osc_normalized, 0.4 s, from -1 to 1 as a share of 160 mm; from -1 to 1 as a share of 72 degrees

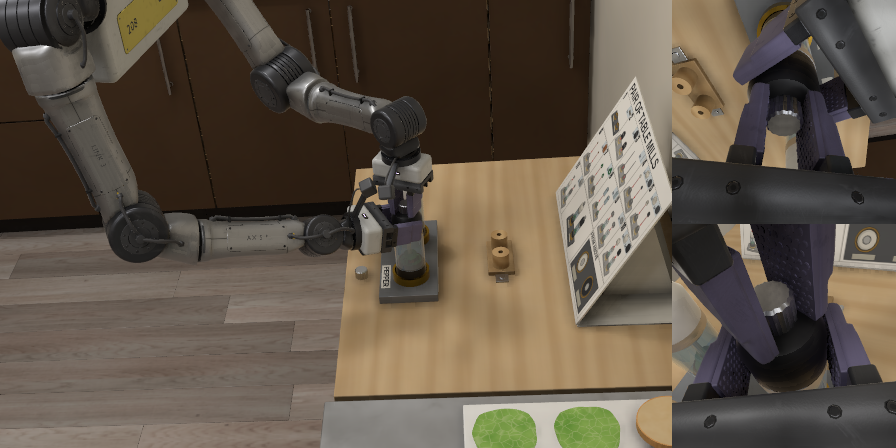R 503 35 982, 77 62 -18, 63 -78 0, 55. L 503 35 1020, 0 0 -100, -98 19 0, 24. Base. Camera 998 -1519 2127, -31 76 -57, 95 30 -11

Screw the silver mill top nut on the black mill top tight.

[0.000, 0.000, 0.000, 0.000, 0.000, 0.000, 0.04, -0.004, 0.000, 0.000, -0.001, -0.003, -0.663, 1.00, 0.000, 0.000, 0.000]
